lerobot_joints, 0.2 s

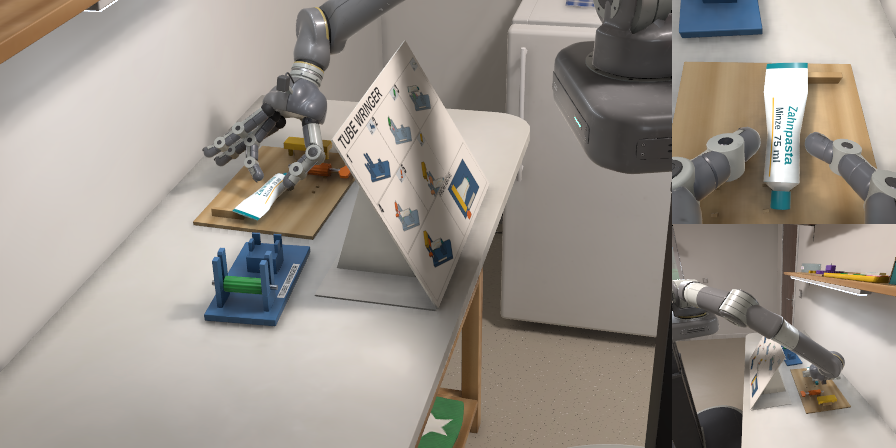R joints 75 86 46 60 -29 73 -48, 577 -374 53, 36 60 -72, 89 -46 7, 38, tips 0 -33 175, 30 119 162, 0 29 177, -30 123 158. Torso joints 880. Base. Camera 524 1407 911, -3 -88 -48, -100 6 -5
{"j1.pos": 74.6, "j2.pos": 86.5, "j3.pos": 45.6, "j4.pos": 60.4, "j5.pos": -29.0, "j6.pos": 72.5, "j7.pos": -48.2, "grip.pos": 25, "thumb_x.pos": 0.0, "thumb_y.pos": -33.0, "thumb_z.pos": 175.1, "index_x.pos": 30.3, "index_y.pos": 119.4, "index_z.pos": 161.6, "middle_x.pos": 0.0, "middle_y.pos": 28.7, "middle_z.pos": 176.7, "ring_x.pos": -30.3, "ring_y.pos": 123.4, "ring_z.pos": 157.9, "t1.pos": 880.3, "forward.pos": 0.0, "left.pos": 0.0, "turn_left.pos": 0.0}

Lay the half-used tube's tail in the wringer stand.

{"j1.pos": 74.2, "j2.pos": 87.7, "j3.pos": 45.4, "j4.pos": 59.9, "j5.pos": -28.8, "j6.pos": 71.3, "j7.pos": -48.2, "grip.pos": 29, "thumb_x.pos": 0.0, "thumb_y.pos": -34.7, "thumb_z.pos": 176.3, "index_x.pos": 30.3, "index_y.pos": 124.4, "index_z.pos": 157.6, "middle_x.pos": 0.0, "middle_y.pos": 32.5, "middle_z.pos": 178.3, "ring_x.pos": -30.3, "ring_y.pos": 124.2, "ring_z.pos": 156.7, "t1.pos": 880.3, "forward.pos": 0.0, "left.pos": 0.0, "turn_left.pos": 0.0}
